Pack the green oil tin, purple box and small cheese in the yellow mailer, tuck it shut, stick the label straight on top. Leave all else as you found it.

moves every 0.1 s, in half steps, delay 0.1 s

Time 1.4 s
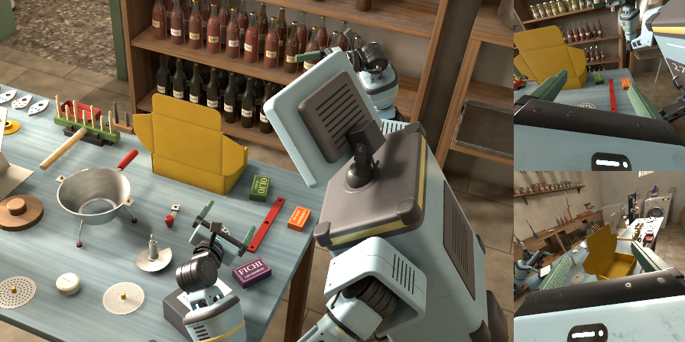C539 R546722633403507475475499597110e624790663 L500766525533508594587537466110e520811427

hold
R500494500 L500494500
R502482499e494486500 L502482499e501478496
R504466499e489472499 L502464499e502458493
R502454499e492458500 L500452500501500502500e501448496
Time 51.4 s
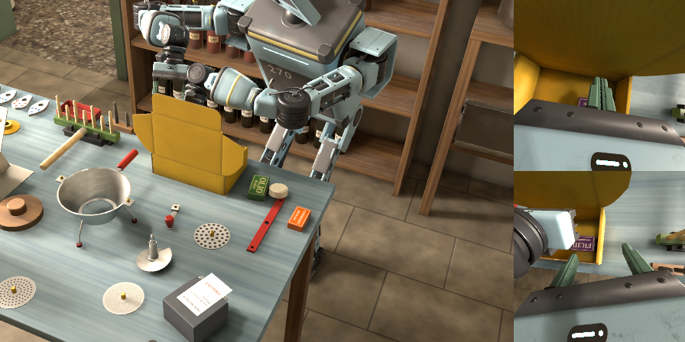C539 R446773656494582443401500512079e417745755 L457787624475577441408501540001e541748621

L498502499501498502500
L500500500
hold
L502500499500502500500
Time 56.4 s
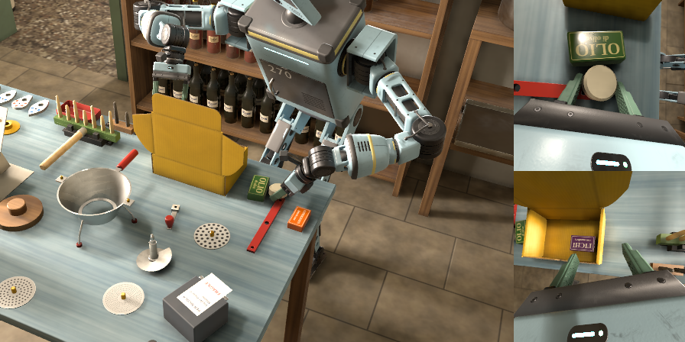C539 R446773656494582443401500512079e417745755 L534814602450582529549500587059e636754600

L500492500500500500495
L500482500
L499466502500498500500
L494452508500494500500
L485438519500486500500
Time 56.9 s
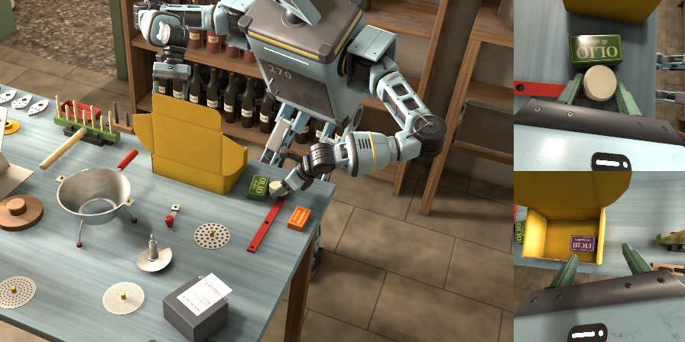C539 R446773656494582443401500512079e417745755 L533810603450582528549500587059e636752600

L476432530500476500500
L465432544500464500500
L456436555500456500500
L452438556500454500500
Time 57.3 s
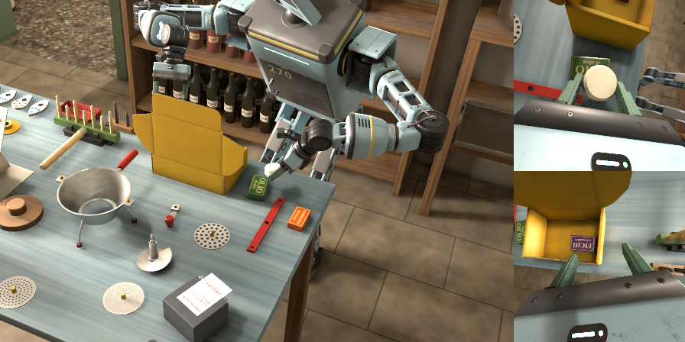C539 R446773656494582443401500512079e417745755 L528796609446582518532500595059e635747599

L452442554502454501500e435490480
L444452548502452501500e408502478
L431464540502450499500e377500481
L414478526502450499500e361496488
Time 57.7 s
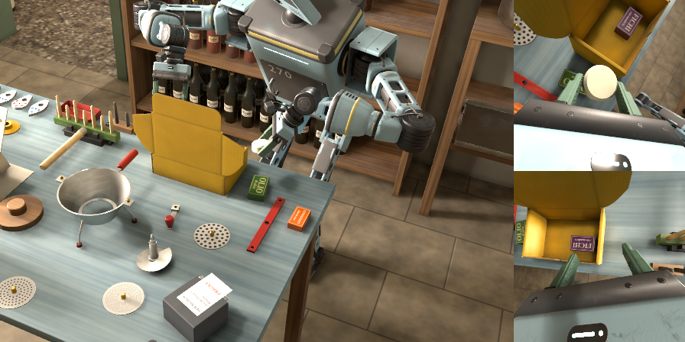C539 R446773656494582443401500512079e417745755 L517784620443582499498500600059e621745594

L400496509502450501500e358496501
L396512500502452501500
L394516494500452500500
L392520495500452500500
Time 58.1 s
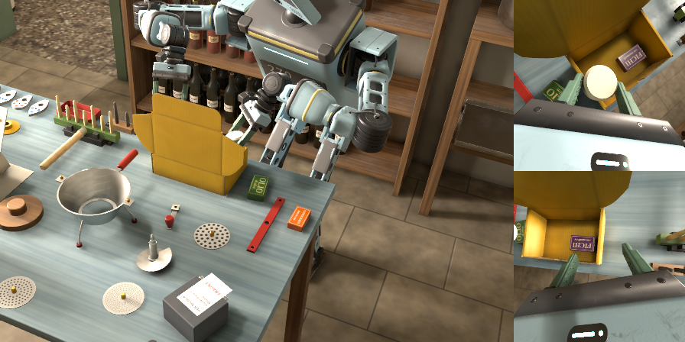C539 R446773656494582443401500512079e417745755 L496782623447582478462500592059e590745593

L392522495502454499500
L398520495502456499500
L411518496500460500500
L432514496500470500500
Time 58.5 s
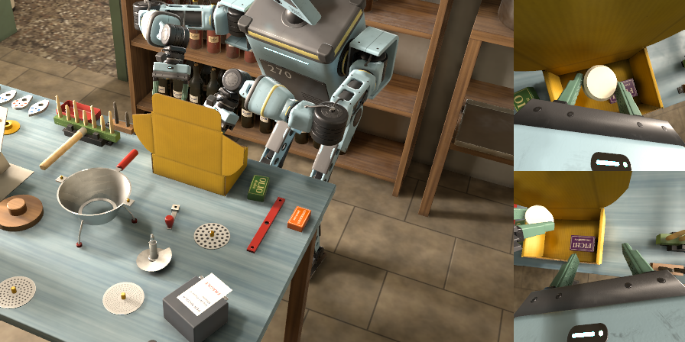C539 R446773656494582443401500512079e417745755 L473786622458582462432500574059e562747604

L455510495500480500500
L475506495500490500500
L491504498500496500500
hold
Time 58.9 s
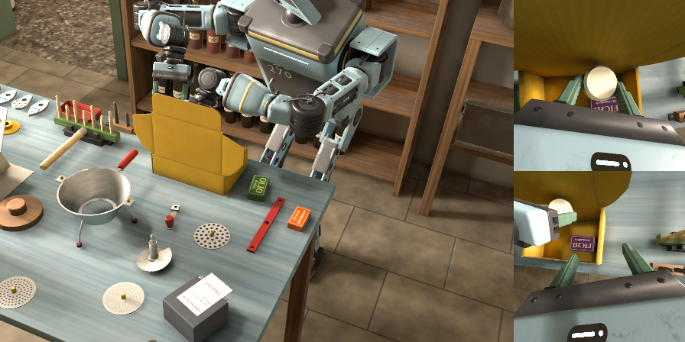C539 R446773656494582443401500512079e417745755 L462788621465582455421500561059e550747612

L502500499
hold
hold
hold
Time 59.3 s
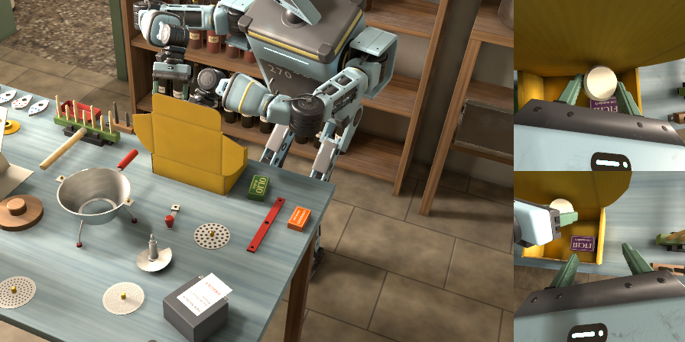C539 R446773656494582443401500512079e417745755 L461788621465582455421500561059e550747612

L501500498
hold
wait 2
L500508500
L500520500
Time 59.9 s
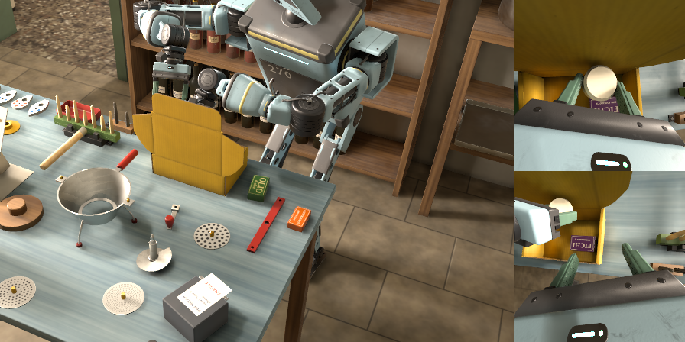C539 R446773656494582443401500512079e417745755 L462788621465582455421500561059e550747612

L502538499
L504550499500502500500
L504558499e508524498
L502558499
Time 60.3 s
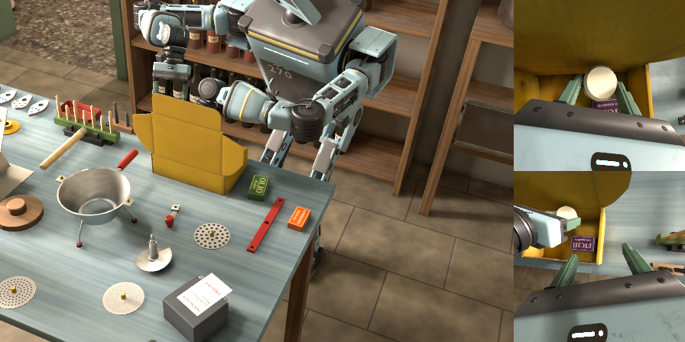C539 R446773656494582443401500512079e417745755 L462797620465582455421500562059e551751612

L502556499
L500548500
L500540500
L500530500
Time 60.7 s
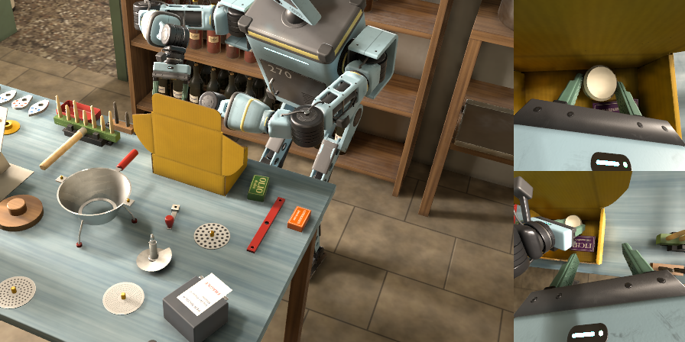C539 R446773656494582443401500512079e417745755 L462808620465582455421500562059e551757613

L501520502
L501512502
hold
L500502500500500500510
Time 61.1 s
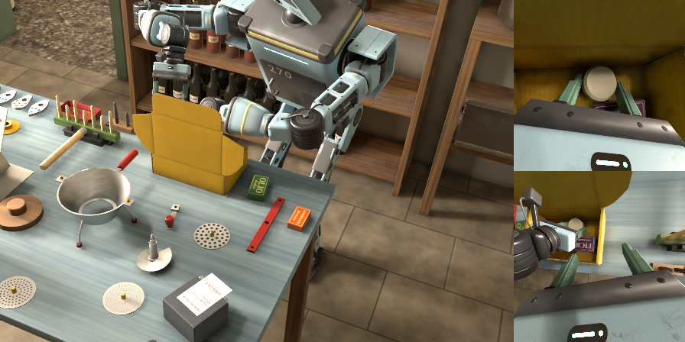C539 R446773656494582443401500512079e417745755 L462813621465582455421500562059e552760613

L500500500500500500508
hold
hold
hold
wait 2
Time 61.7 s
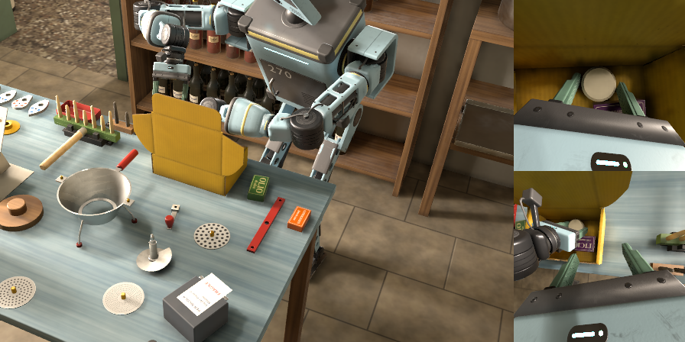C539 R446773656494582443401500512079e417745755 L462813621465582455421500562067e552760613

hold
L500490500
L500474500
L500452500
L502436499
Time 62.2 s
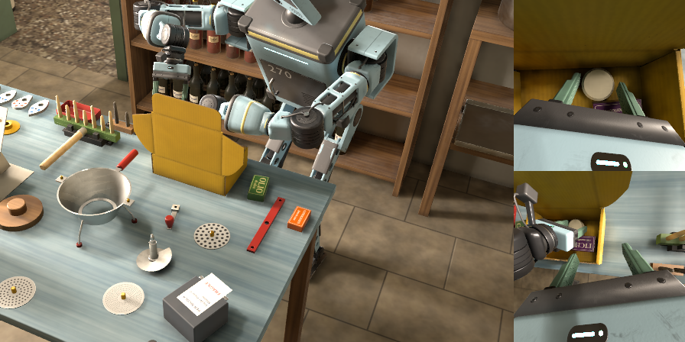C539 R446773656494582443401500512079e417745755 L462810621465582455421500562067e552758613

L515424500502494499500
L530420503504488499503
L554428507508480498500e517462480
L576438510511470497500e523470478
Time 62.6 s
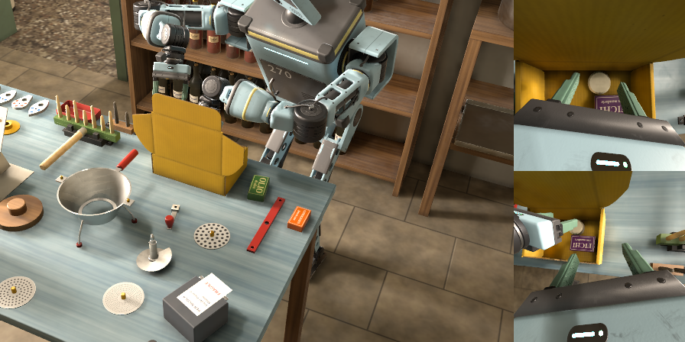C539 R446773656494582443401500512079e417745755 L467792621468583455418499557070e553751610

L596448515513464496500e532458474
L608454518515460493503e537430472
L612456516517456493500e546402473
L612456518517456493500e551392481
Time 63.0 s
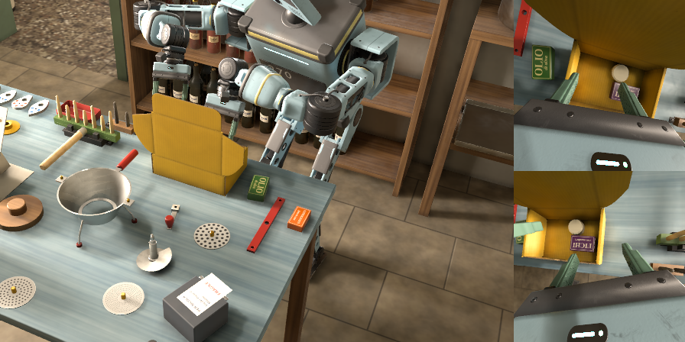C539 R446773656494582443401500511079e417745755 L488781625482588456405497532073e560740605

L607462516515460493500e559398486
L601474509513464494504e562416490
L584502494507476496500e557458487
L561530475501492496500
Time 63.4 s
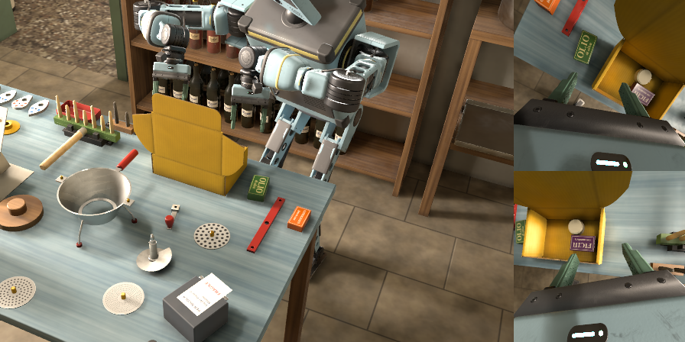C539 R446772656494582443401500511079e417745755 L511774627496592462400498504077e572719601

L541560456493508498500
L524580442485518500503
L514582443484522501500
L510572451487520500500e527532486
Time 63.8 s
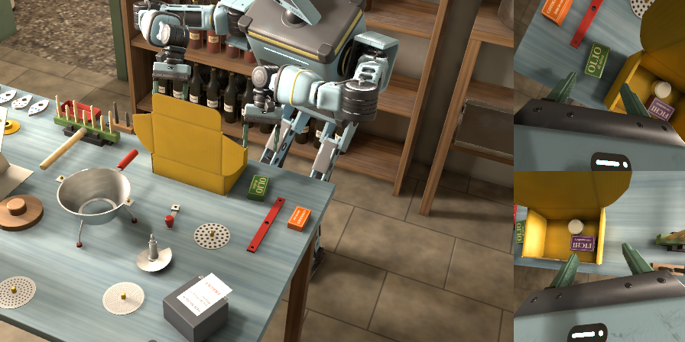C539 R446773656494582443401500512079e417745755 L519788617494590456401499512080e582724597

L507552467490516501500
L504532480494510502500
L502514491
L501504496
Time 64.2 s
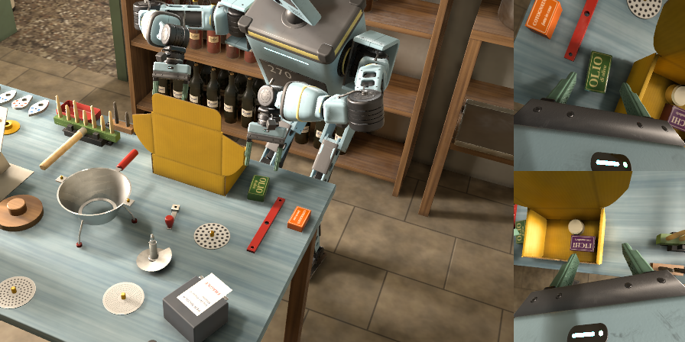C539 R446773656494582443401500512079e417745755 L521798611489587452402500522080e587729595

L499500498498500501500
L500500500
hold
L500500500
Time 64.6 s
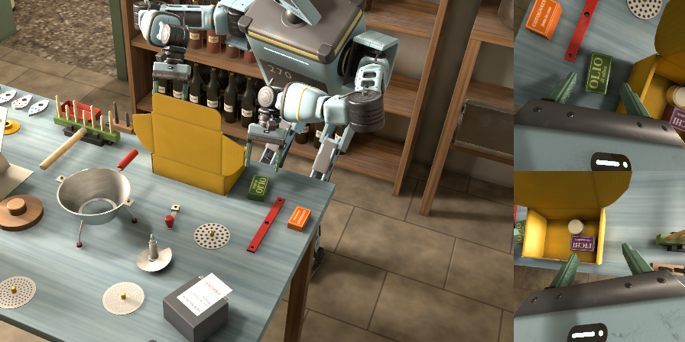C539 R446773656494582443401500512079e417745755 L521798611489586451402500522080e587730594

L499506498
L498516492
L498530486
L497540482
L497544482
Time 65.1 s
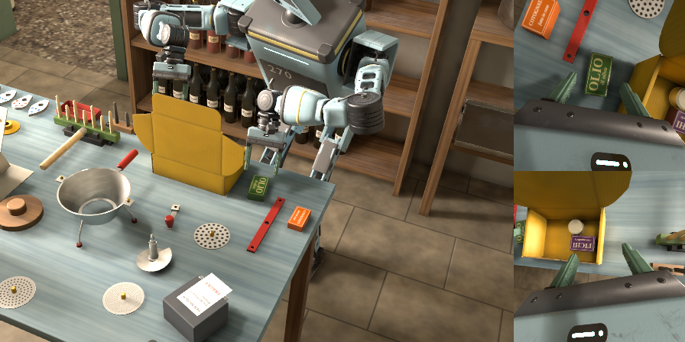C539 R446773656494582443401500512079e417745755 L520801609489586451402500522080e588732594

L497542482
L498538486e496516501
L498532488500500500493
L498524492
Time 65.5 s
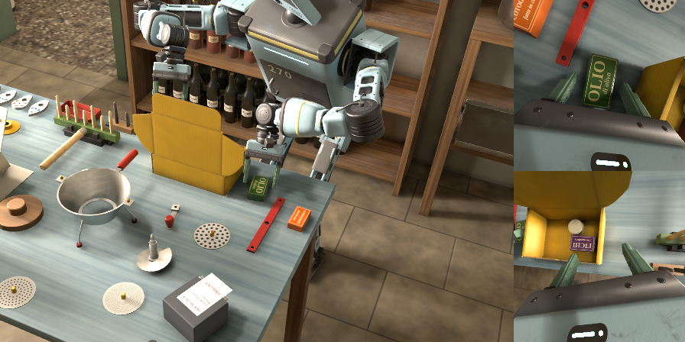C539 R446773656494582443401500512079e417745755 L520810606489587451402500522080e588737594

L499516496
L499506498
L500502500
hold
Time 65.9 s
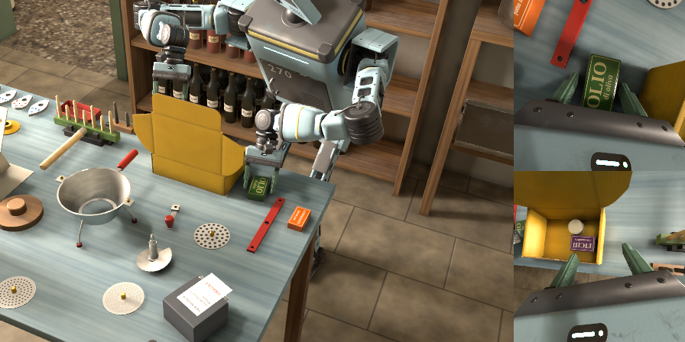C539 R446773656494582443401500512079e417745755 L519814604489587451402500522073e587739594

L500500500500500500474
hold
hold
hold
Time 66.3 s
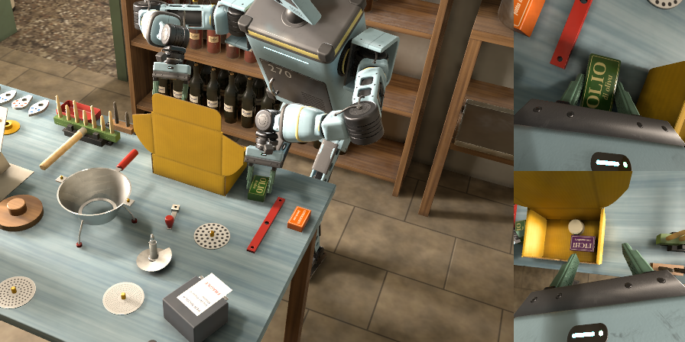C539 R446773656494582443401500512079e417745755 L519814604489586451402500522054e587739594

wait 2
L500492500500500500490
L501482502500500500490
L501464504500500500490
L500448508
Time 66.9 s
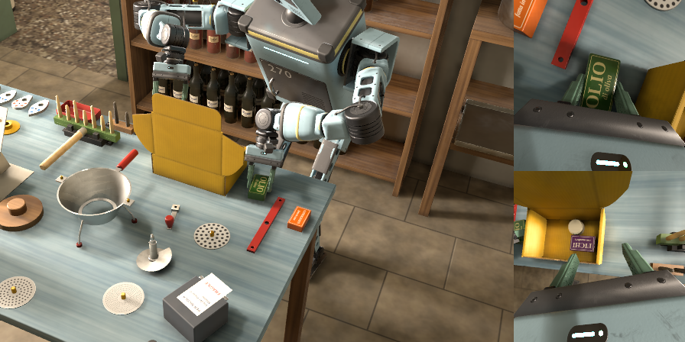C539 R446773656494582443401500512079e417745755 L520813604489587451402500522052e588738594

L502432520500502500500e504460501
L505424538500506500500e501448504
L508418554500508500500
L506418563500508500500
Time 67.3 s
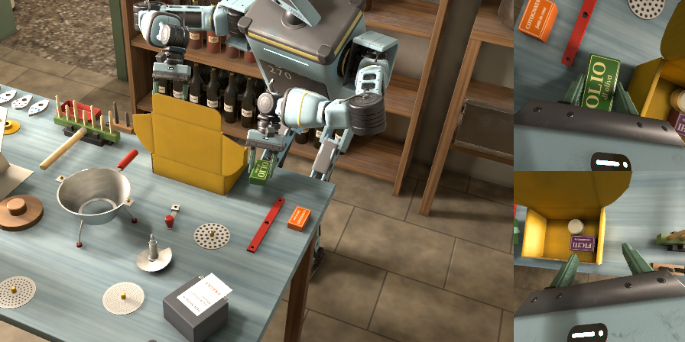C539 R446773656494582443401500512079e417745755 L520801607488587452403500523052e589730594

L493434559499508498500
L470448547499510498500
L442474528500510500500e448482520
L417494508500508500500e438492523
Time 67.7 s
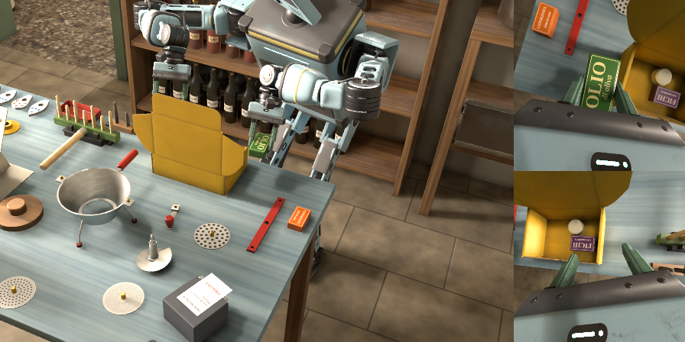C539 R446773656494582443401500512079e417745755 L518784621485587452405500531052e583722597

L398508495500508500500
L390516489501508502500
L398520487501506502500
L413518489501506502500
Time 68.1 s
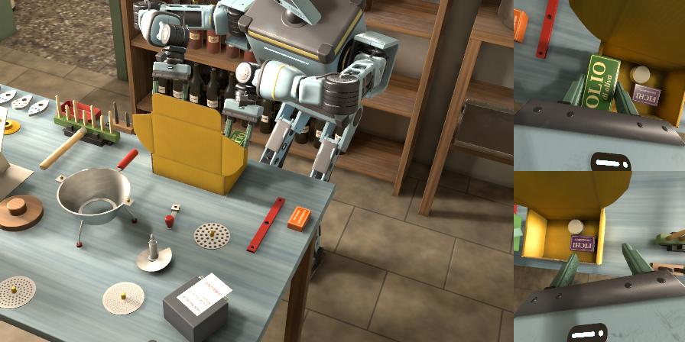C539 R446773656494582443401500512079e417745755 L497785621482587453407501536052e568723602

L439510491
L463506495500504500500
L482504497
hold
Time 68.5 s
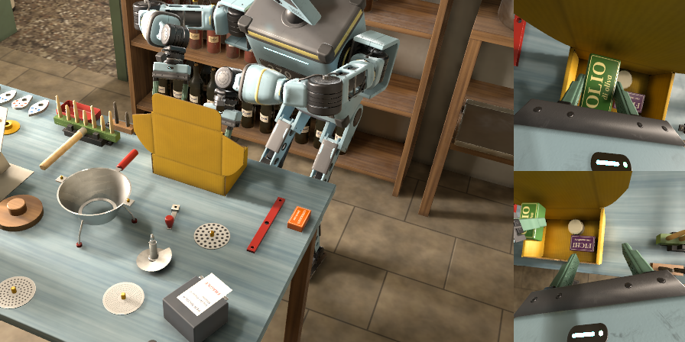C539 R446773656494582443401500512079e417745755 L483788619481587454408500539052e560726606

hold
hold
L500508500
L498520501
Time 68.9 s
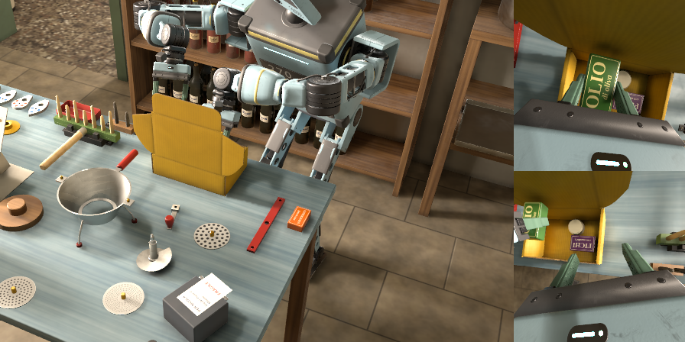C539 R446773656494582443401500512079e417745755 L482788619481587454408500540052e559726606

L498538499
L498554499
L498560499e494530500
L498560501e492528502
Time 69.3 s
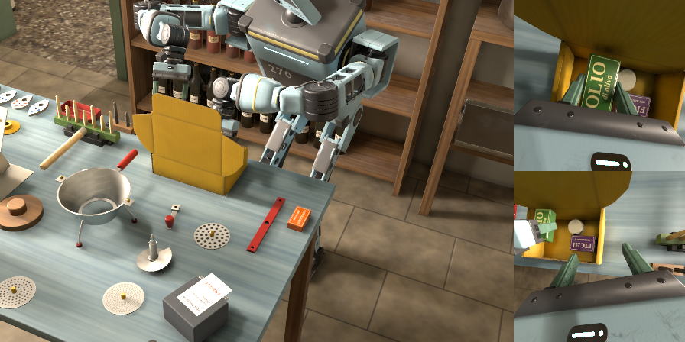C539 R446773656494582443401500512079e417745755 L482798619481587454408500540052e558731606

L498556501e494528502
L500550500e496526501
L502544501
L500530500
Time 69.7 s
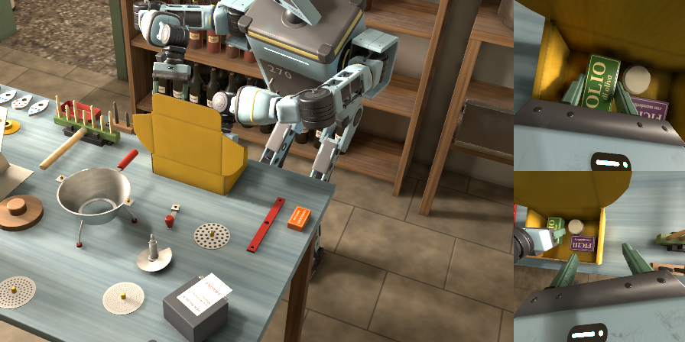C539 R446773656494582443401500512079e417745755 L482810618481587454408501540052e556738607

L500522500
L500512500
L500504500
L500502500500500500510
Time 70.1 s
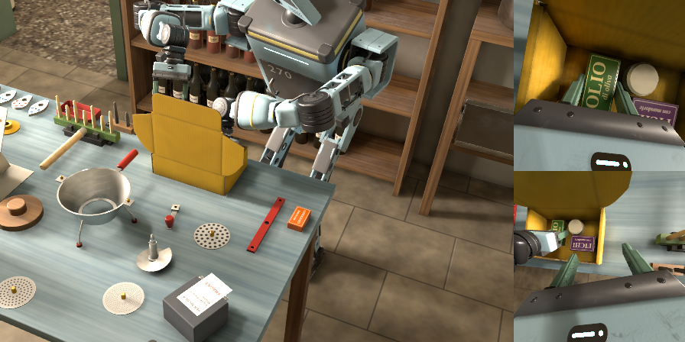C539 R446773656494582443401500512079e417745755 L482814618480587454408500540052e556741607

L500502500500500500509
hold
hold
L501500502
hold
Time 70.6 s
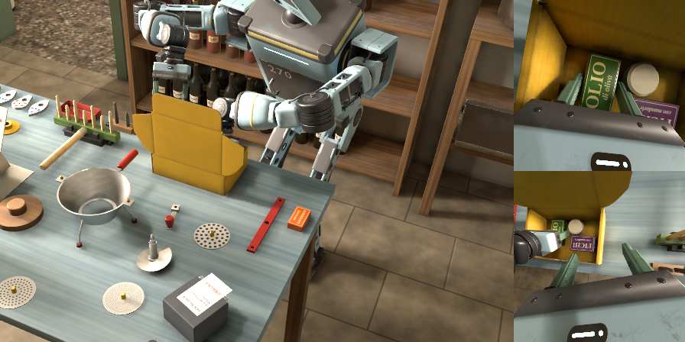C539 R446773656494582443401500512079e417745755 L482814618480587454408500540061e556741607

hold
hold
L500490500
L500474500
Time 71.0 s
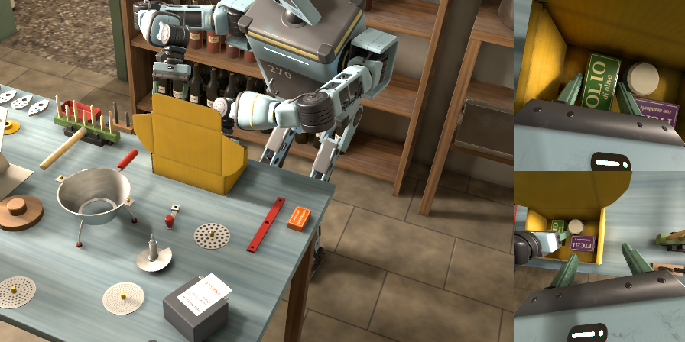C539 R446773656494582443401500512079e417745755 L482814619480587454408500540061e556741607

L499452498
L501434498
L509418495500504500500e519446492
L519408492500508500504
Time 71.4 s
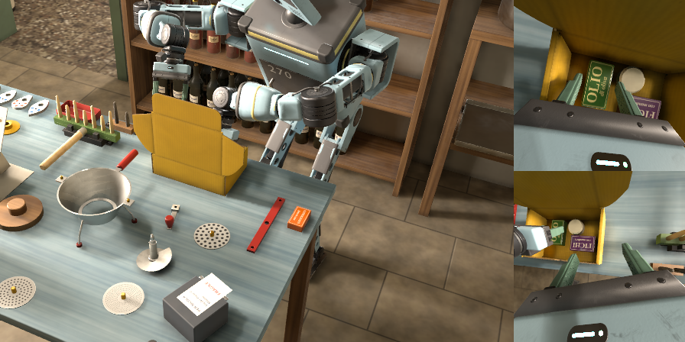C539 R446773656494582443401500512079e417745755 L482802618480587454408500540061e557736607

L532406482498512501500
L547410475498516501503
L558412470499520502500
L565416466499524502505
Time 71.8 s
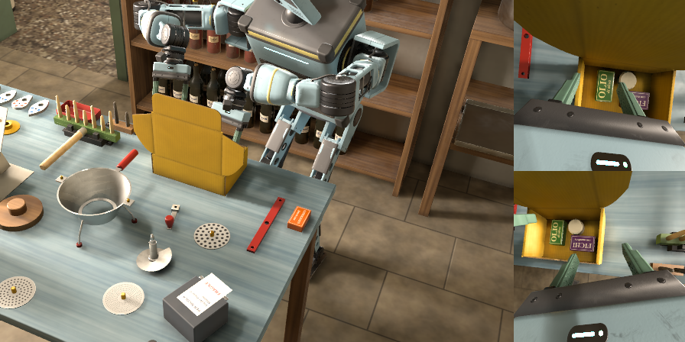C539 R446773656494582443401500512079e417745755 L490782614475586456413500550068e568723602

L574426461497528503500e619466472
L581438457497530503505e628474480
L587458455496530501500
L591476454496532501500
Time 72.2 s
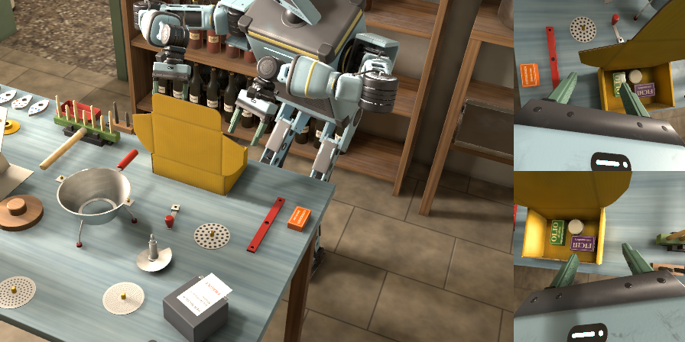C539 R446773656494582443401500511079e417745755 L507766606463584461426499567078e594716596

L592498453497532503500
L591516454497532503500
L582530459497530503500e624542523
L567534465496524501500
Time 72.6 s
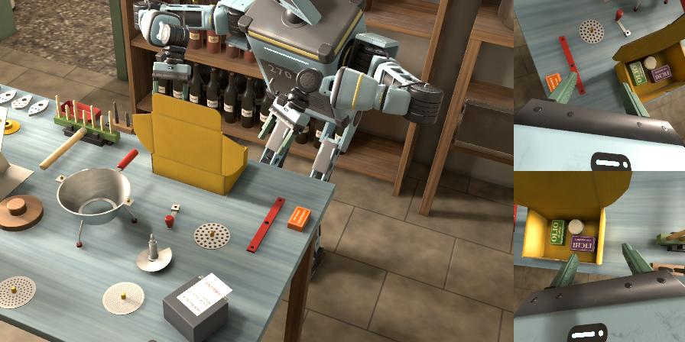C539 R446773656494582443401500511079e417745755 L527767596453583469444499583078e625723597

L547528475498516501500
L529520485500510500500
L514510492500506500500
hold
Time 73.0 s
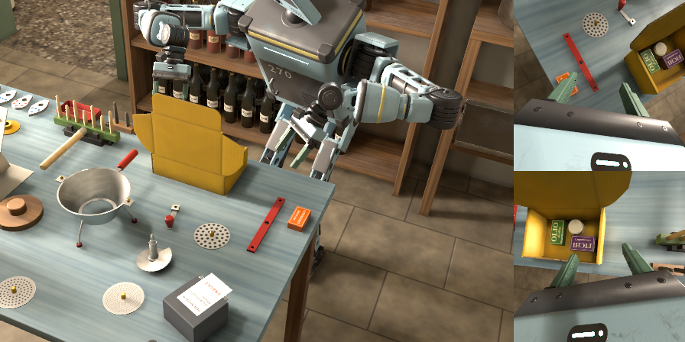C539 R446773656494582443401500512079e417745755 L536773592449582474454500589078e641730602

hold
hold
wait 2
B500497502
B501490506
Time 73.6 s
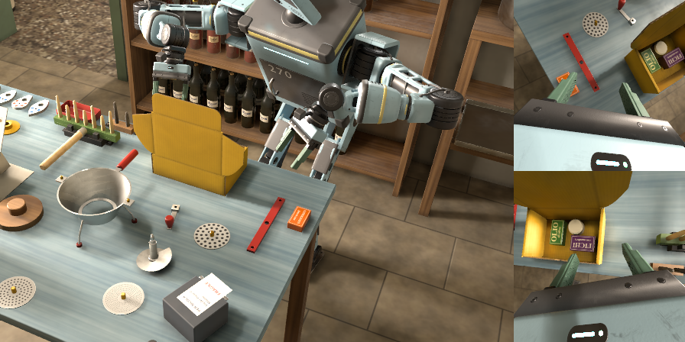C539 R446773656494582443401500512079e417745755 L536773592449582474455500589078e642730602

B502483511
B503477514
B503472517
B503469519
